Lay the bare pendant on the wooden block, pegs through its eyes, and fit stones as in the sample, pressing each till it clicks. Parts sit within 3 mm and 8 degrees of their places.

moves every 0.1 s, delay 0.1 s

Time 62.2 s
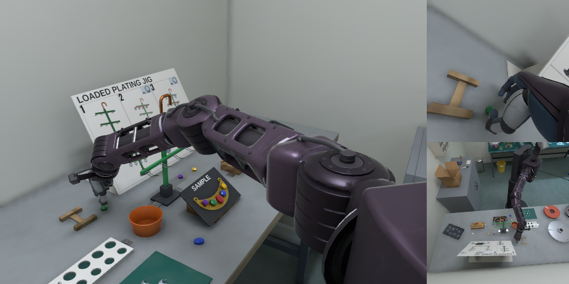C525 R427629440500600500446500584016t514519591i514559592m505537562r492533555l482533550e498558397

R509518503
R504515501
R502510499
R501507498
R501503498
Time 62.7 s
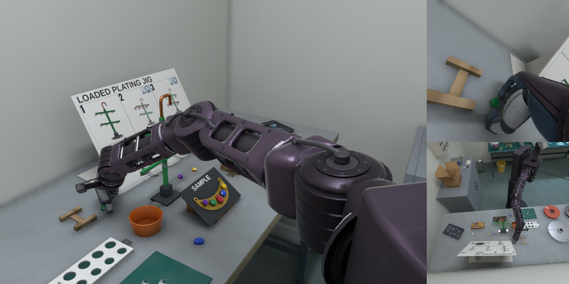C525 R429636441500600500447500585016t514519591i514559592m505537562r492533555l482533550e497561396

hold
hold
R501499499t501505500i501495500
hold
Ri501495500
Ri500495500
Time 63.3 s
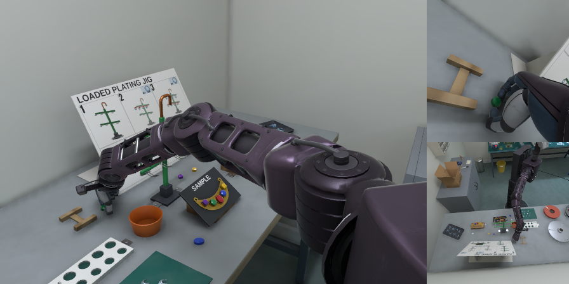C525 R429637441500600500447500585010t514523591i515555592m505537562r492533555l482533550e496561395

Rt500501500i500495500
Rt500502500i500495500
Rt500499499i500499499
Rt500501498i500498498m500500498r500501498l500500499
Rm500500497r500500498l500500498
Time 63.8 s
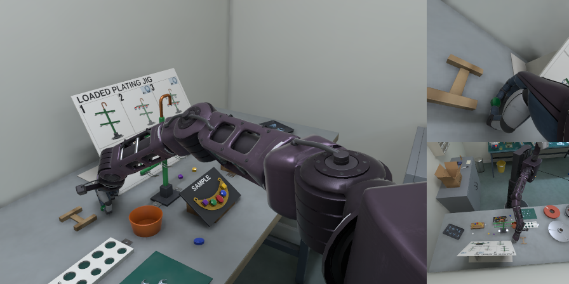C525 R429637441500600500447500585008t514523591i515551592m505537562r492533555l482533550e496561395

Rt500504499i500497499r500500497
Rm500500497l501500498
Rm500500497r500500498l501500498
Ri501497499r500501498
Rt501503499i501496499m500500498l500500498
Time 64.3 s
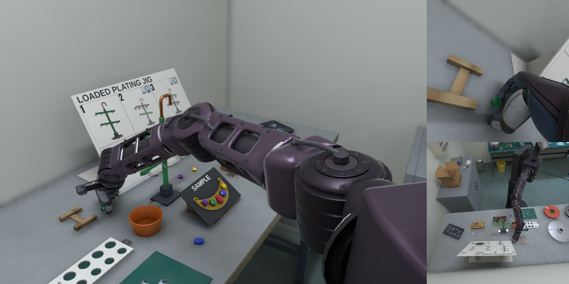C525 R429637441500600500447500585007t514525590i515551591m505537557r492534551l483533547e496561395

R500495498
R498488498500501500500r499501499l500501499
R492478497500502500500m500500499r499501499l500501499
R485470494500503500500t500504499i500496498
R477463491500504500500
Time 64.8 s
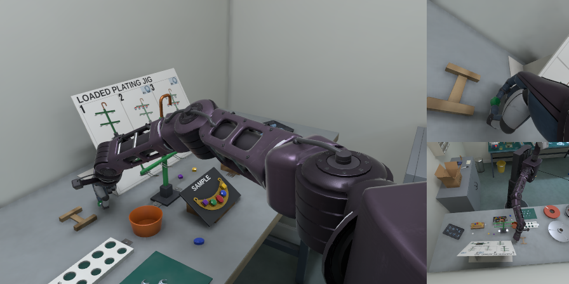C525 R426630441500600499448500586006t515525590i515551592m506537556r491535550l482534545e496559396

R470458489501505500500r500500499
R470454487501505500500m500501499l500500499
R473450486
R480446486e486480488
R488444487500499500500e493477495
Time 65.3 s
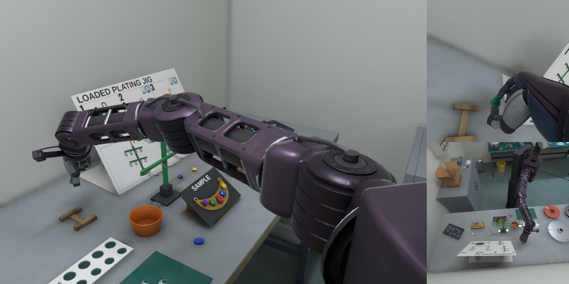C525 R413608435500600500454500589007t515525591i515551592m505538555r491535549l482534544e487553390

R494442487500498500500e500476499
R498443487500497500500e503478501
R499444486500496500500e504478500
R501446485500496500500
R504454485500497500500
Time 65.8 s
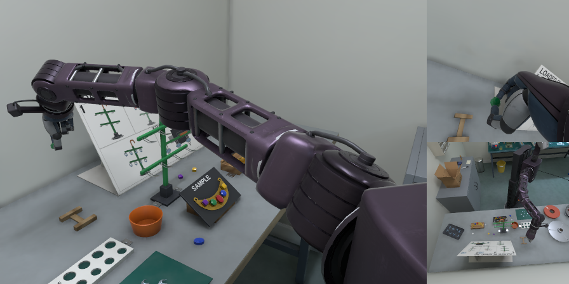C525 R411581429500600500449500586007t515525591i515551592m505538554r491535549l482534544e489542390

R507463487500497500500
R507476491
hold
R502496498
hold
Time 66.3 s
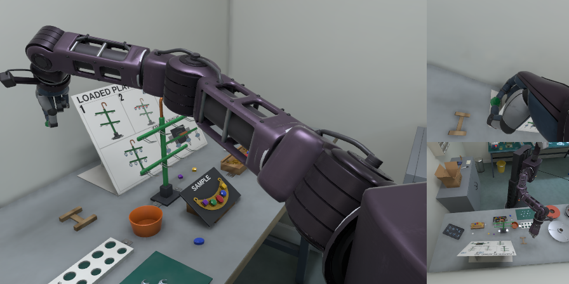C525 R413571426500600500447500585007t515525591i515551592m505538554r491535549l482534544e492538391

hold
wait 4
B500498497
B500493489
B499486478
B498479466
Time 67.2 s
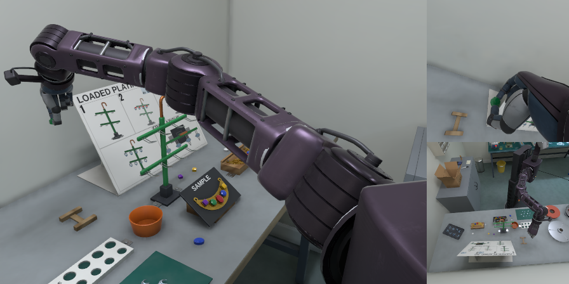C525 R416570432500600500449500586007t515525591i515551592m505538554r491535549l482534544e494538396

B497472454
B497465444
B496460435
B495456428
B494453422
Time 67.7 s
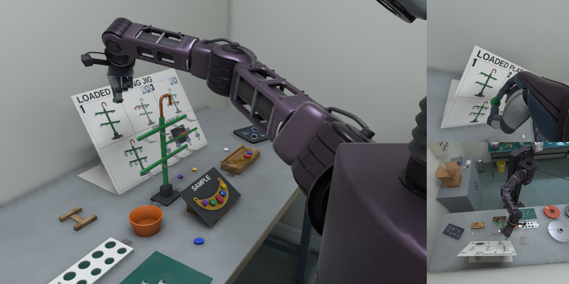C525 R447571478500600500468500595007t515525591i515551592m505538554r491535549l482534544e516538425

B494450419
B494450419
B494451420
B494452421
B494455426
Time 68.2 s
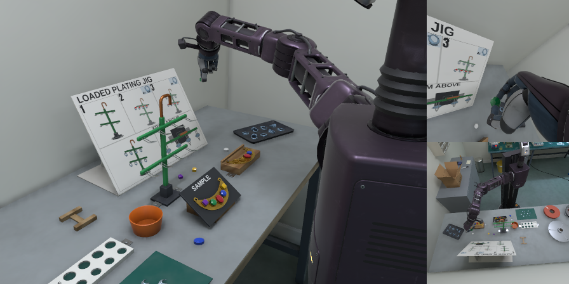C525 R505571528500600500497500600007t515525591i515551592m505538554r491535549l482534544e555538458

B495458432
B496463440
B497470450
B498477462
B499484473
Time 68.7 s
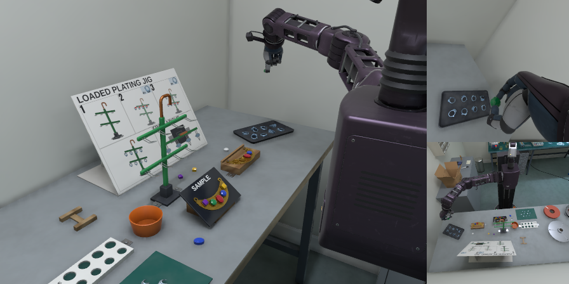C525 R553571552499600500517500599007t515525591i515551592m505538554r491535549l482534544e588538474

B500491485
R499500498500500499500
hold
hold
hold
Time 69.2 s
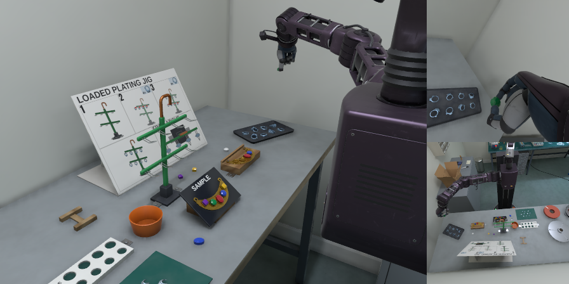C525 R559571554500600500519500598007t515525591i515551592m505538554r491535549l482534544e592538475

hold
hold
hold
hold
R496506494500496500500
R492513490501492500500
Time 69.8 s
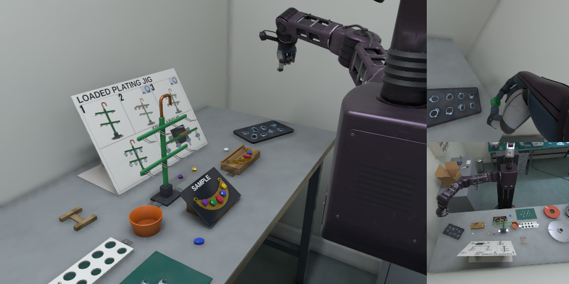C525 R559571554500600500519500598007t515525591i515551592m505538554r491535549l482534544e593539475

R487522483501486500500
R483528476500481500500
R478533467499477500500
R475535461499475500500
R473535458500474501500
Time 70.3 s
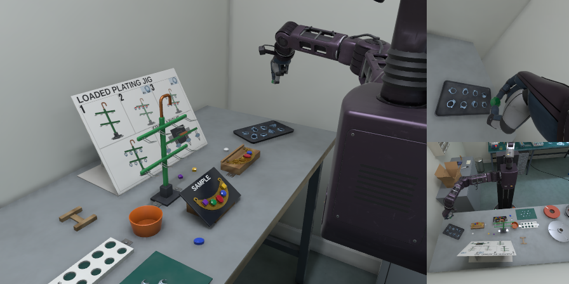C525 R551583544501600500491500600007t515525591i515551592m505538554r491535549l482534544e604546474

R473535457500474501500
R473535456499473500500
R473535456499473500500
R473535457499474500500
R473536457499474500500
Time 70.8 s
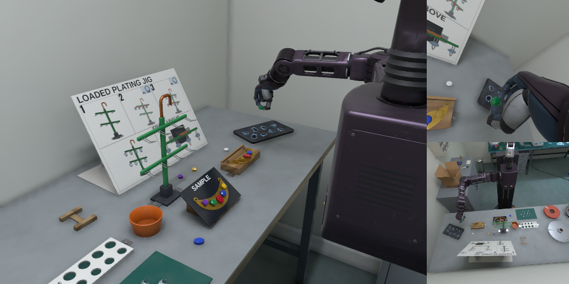C525 R539600524500600501450499587007t515525591i515551592m505538554r491535549l482534544e610552472

R473536458499474500500
R473536459499474501500
R475537462500477501500
R479536468500481500500
R486532477500486500500
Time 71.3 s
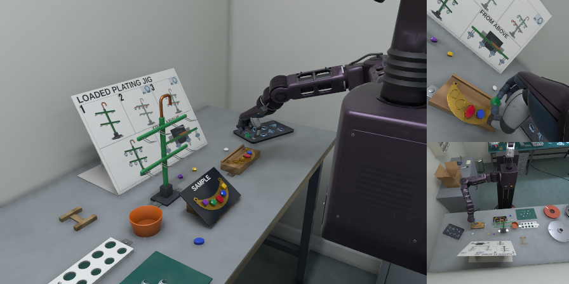C525 R527618506500600501420500560007t515525591i515551592m505538554r491535549l482534544e606554474

R492526487499492500500
R497516494
hold
hold
hold
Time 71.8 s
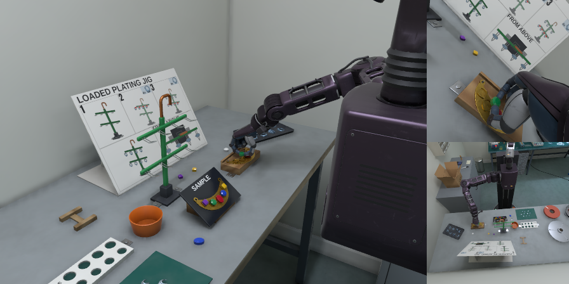C525 R524626501500600500415500552007t515525591i515551592m505538554r491535549l482534544e603555474

R501499497
R501500495
R501501494
R500503495
R500505497
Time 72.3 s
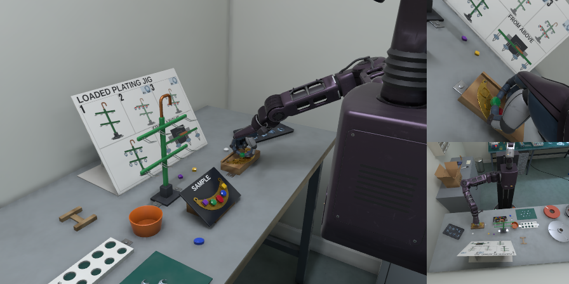C525 R524627500500600500415500552007t515525591i515551592m505538554r491535549l482534544e604555474

R500506498
R500506499
R499504499t501503499
Rt500501500i500499500
Rt500499500i500501500
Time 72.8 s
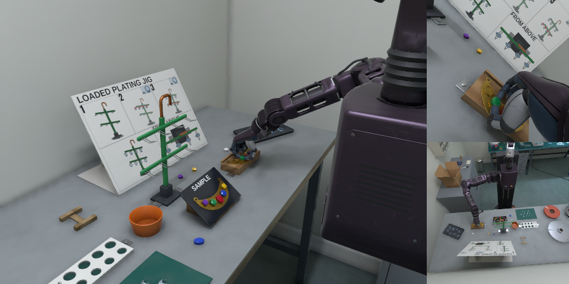C525 R524629499500600500415500552007t515525591i515551591m505538554r491535549l482534544e603556475

Rt500497500i500504500
Rt500495501i500504500
Rt500496500
Rt499500500i499503500m500499502r500500502l500500501
Rt500502499m500499504r500500503l500499503
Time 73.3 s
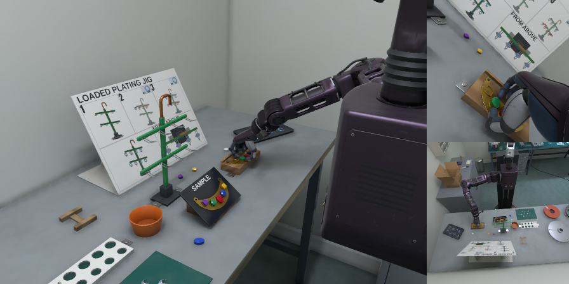C525 R524629499500600500415500552014t514520591i515555592m505538555r491535549l482534544e603556475

Rm500499506r500500503
Rm500500505r500500503l500500501
Rm500500504l501499502
Rl501499502
Rr500500502
Rl500500502
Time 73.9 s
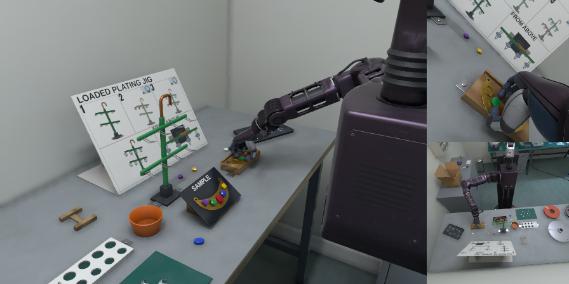C525 R524629499500600500415500552012t514522590i514557592m505537562r491535554l482532548e603556475

R501497499
R501492499r500499501
R501490498t500505500i501495500
hold
Ri501495500
Ri500495500
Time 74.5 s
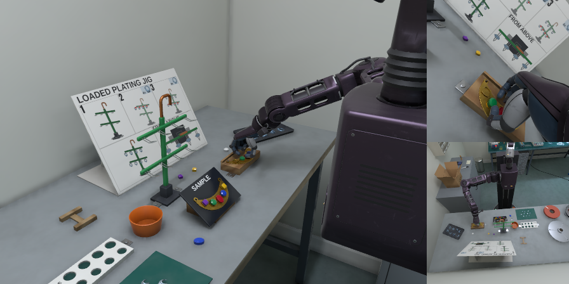C525 R524627499500600500415500552006t514526590i515553592m505537562r491534555l482533550e604555474

Rt500501500i500495500
Rt500497500i500499500
Rt500504498i501495497m500500499r500500499
Rt500503500i500499500m500500501r500499500
Rr500500501
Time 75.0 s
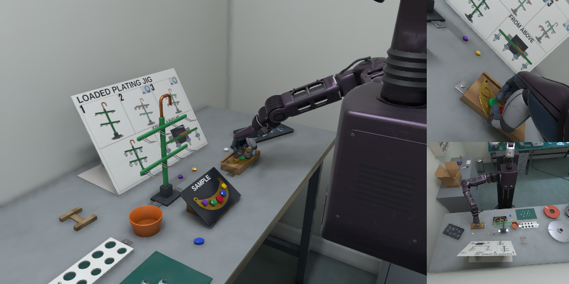C525 R524627499500600500415500552001t515528590i516547590m506536562r491534555l482533550e604555474

Rm500500501r500500501
Rt501507497i502492496m500500498r500500499l500500499
Rt500502500i500500501m499500500r500500499l501500500
R500501499t500505498i500496498m500500499r500500499
R500505499t499498502i499504502m500500501r500500501l500500501
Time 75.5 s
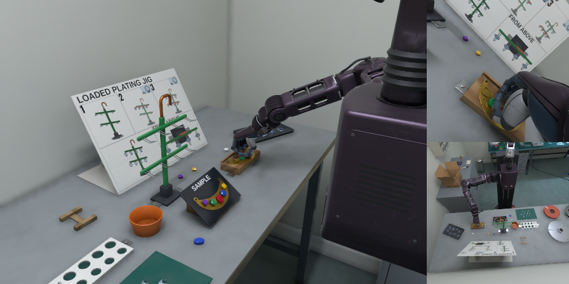C525 R524627499500600500415500552000t515533589i516545591m505536562r492534555l482533549e604555474

R500509499t500499501i499503501
R499510499t500498501e495499502
R500511499500500500500
Rt500498502i499504503
Rt501498503
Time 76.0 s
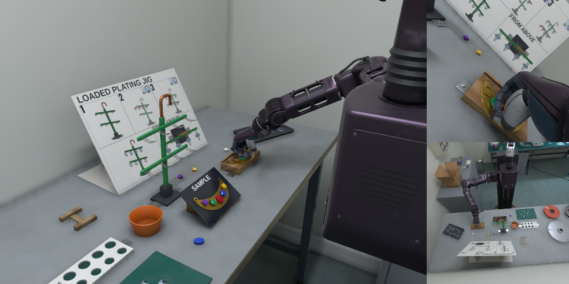C525 R524628499499600501415499552000t514533588i516545589m505536562r492534556l482533550e603555474

Rt501499502i500502502r500500499
Rt501502500i500499500m500500498r500500498l501501498
R500508500t501505499i500496499m500500497r500500497
R498499499500499499500t502506498i501495499
R494488499500497499500t502506498i501495499m500500497r500500498l500500498
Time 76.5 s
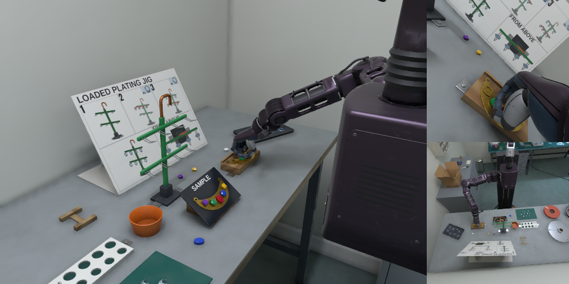C525 R524628499499600500414499552000t514535588i516544588m506536560r492534553l482533548e603555474

R481478498500491499500m500500497r500500498
R467472496500486499500t501505498i500497499
R454477494500481500500t500501500i499501500m500499500
R447486493500479500500t500493502i499508502m500500503r500500502l500500501e452490507
R444497492500479500500t500487503i498513502m500500502r500501503l500500503
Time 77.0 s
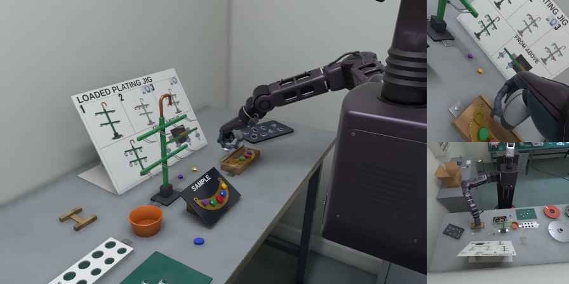C525 R508619498500600500405500530000t514534589i516546590m506536558r492533552l482533547e591551477

R445504491501481500500t500487503i498512502m500500502
R451513491501483500500m500500503r500500502l500499502
R459518493500486501500t500496499l500500501
R474521495500491501500t500499499
R486520497500495501500
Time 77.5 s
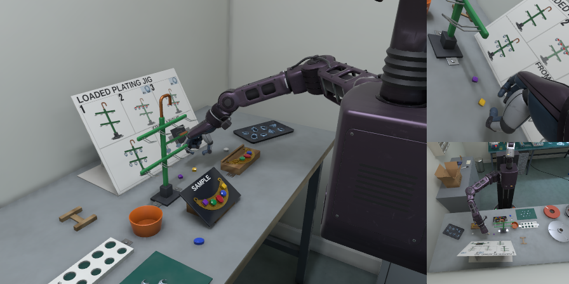C525 R486625494500600500400500505013t514521591i514557592m506536562r492534555l482533550e568557476

R496513498
hold
hold
R500499499
hold
R500504498
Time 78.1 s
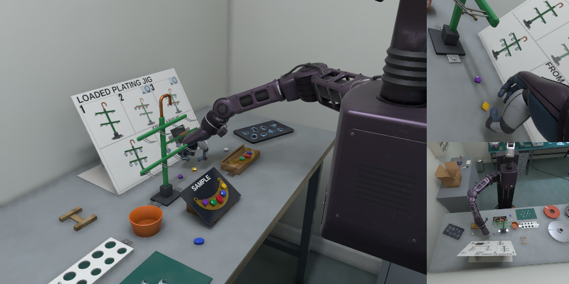C525 R485629494500600500400500503013t514521591i514557592m506536562r492534555l482533550e566560476

R501512497501502500500
R501517496
R501516497
R500513498
R500509499500501500500
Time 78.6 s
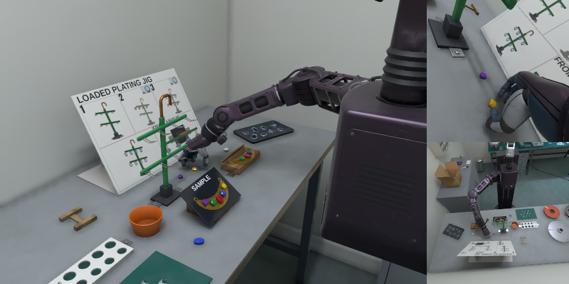C525 R485635494500600500400500505013t514521591i514557592m506536562r492534555l482533550e565563475

R500506499
hold
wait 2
Rt500505500i501495500
hold
Ri501495500
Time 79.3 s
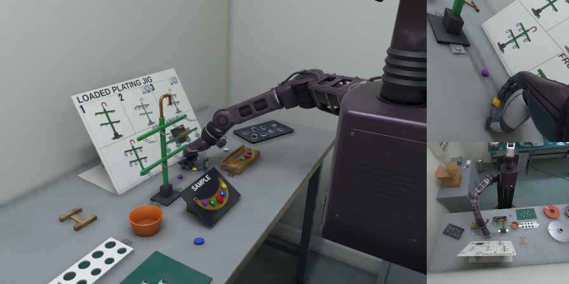C525 R485637494500600500400500506010t514523591i515555592m506536562r492534555l482533550e565564475

Ri500495500
Rt500501500i500495500
Rt500498500i500495500
Rt500499499i500499499
Rt501503498i501498498m500500498r500500498l501500498
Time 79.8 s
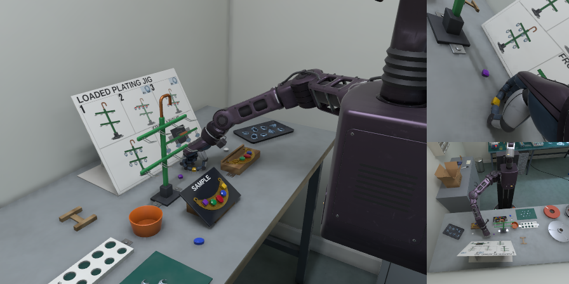C525 R485637494500600500400500506005t514525591i515549592m506536562r492534555l482533550e565564475

Rm500500497
Rt501505498i501497499r500500497
R500499498t500504499m500500497l500500498
Ri500496499m500500497r500500498
Rr500500498l500500498
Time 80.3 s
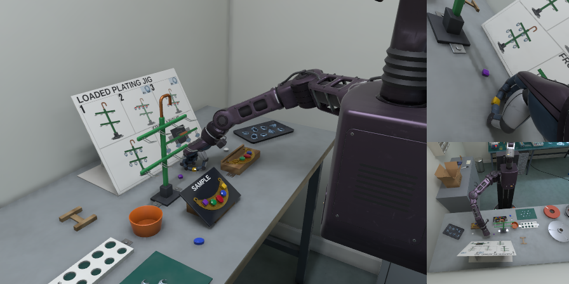C525 R485637494500600500400500506004t515526590i516549591m506536559r492534552l482533547e565564475

R501498499t500504499m500500497r500500498l500500498
R502491500r500500498e501492502
R505482501500501500500
R513472504500504500500i501496498m500501499r500501499l500501499
R523467508500507500500
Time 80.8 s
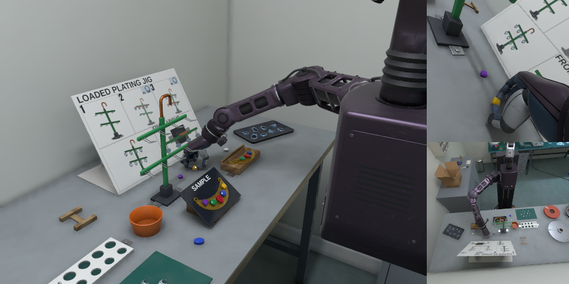C525 R486633494500600500400500507004t514526590i515549592m506536555r492533550l482533545e567559476

R536466514500511500500
R544469518500514500500
R551476521500516500500r500501499l500500499
R553485522500517499500
R555493525500518499500
